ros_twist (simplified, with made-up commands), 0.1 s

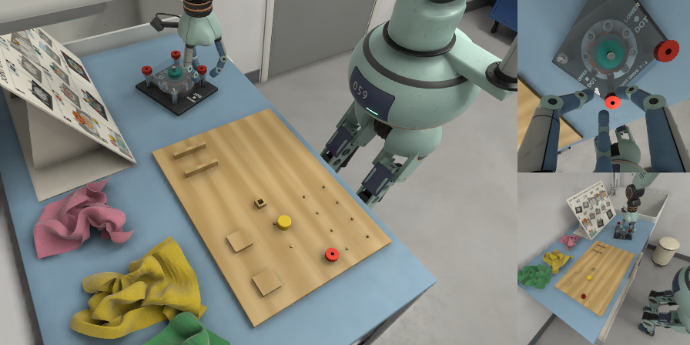R 427 -216 66, 0 0 -100, -87 -49 0, 37, tips 0 -25 146, 26 13 148, -21 13 147. Base. Camera 739 479 606, -38 -52 -77, -85 53 6

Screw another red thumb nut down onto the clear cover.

twist: {linear: {x: -0.007, y: -0.014, z: -0.001}, angular: {x: 0.00, y: 0.00, z: 0.00}}
gripper: {position: 0.033}
thumb: {thumb_x: 0.000, thumb_y: 0.000, thumb_z: 0.000}
index: {index_x: 0.000, index_y: 0.000, index_z: 0.000}
middle: {middle_x: 0.000, middle_y: 0.000, middle_z: 0.000}
cmd_vel: {linear: {x: 0.000, y: 0.000}, angular: {z: 0.00}}
